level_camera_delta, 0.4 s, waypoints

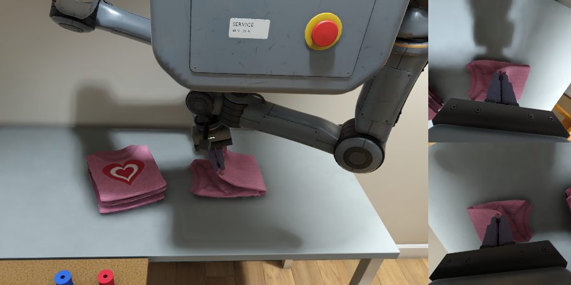R 49 590 739, 24 97 2, -97 24 -6, 7. L 40 590 870, 24 97 2, 97 -24 7, 7. Base. Camera 1476, 4 57 82, 100 -6 0

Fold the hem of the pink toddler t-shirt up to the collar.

R481527497501500487498 L481526497501500487499 B500500500
